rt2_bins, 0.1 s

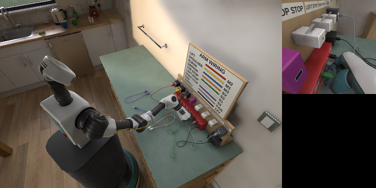R 606 -457 46, 47 -31 -82, -51 -86 3, 3, tips 14 37 123, 15 64 126, 7 45 62, -10 43 56, -22 42 51. Base. Camera -125 -630 1039, 51 47 -72, 62 -78 -6

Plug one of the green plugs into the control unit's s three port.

0 128 128 128 128 128 128 221 128 128 128 128 129 128 128 127 132 128 126 130 128 127 132 128 128 128
